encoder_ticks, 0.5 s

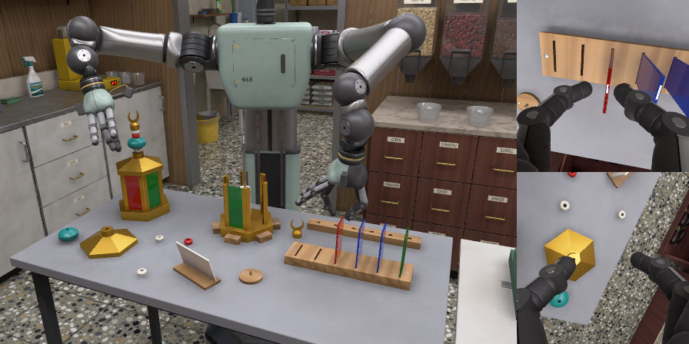R joints 129 76 -118 109 -71 20 111, 521 -359 1135, 26 35 -90, 91 22 35, 53, tips 0 -36 145, 23 103 129, 0 35 147, -23 103 129. L joints 108 29 -126 80 -66 29 33, 585 226 991, -14 -9 -99, 27 95 -13, 20, tips 0 20 144, 23 -102 129, 0 -18 146, -23 -102 129. Torso joints 803. Base. Camera 1613 141 1489, -93 -10 -36, -10 99 -2
3518,2907,702,3290,1240,2280,3312,53,0,-36,145,23,103,129,0,35,147,-23,103,129,3271,2379,610,2955,1295,2380,2429,20,0,20,144,23,-102,129,0,-18,146,-23,-102,129,803,0,0,2048

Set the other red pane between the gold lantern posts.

3518,2908,702,3290,1240,2280,3312,53,0,-36,145,23,102,129,0,34,147,-23,102,129,3246,2376,606,2938,1311,2369,2421,10,0,16,144,23,-101,129,0,-12,146,-23,-103,129,803,0,0,2048
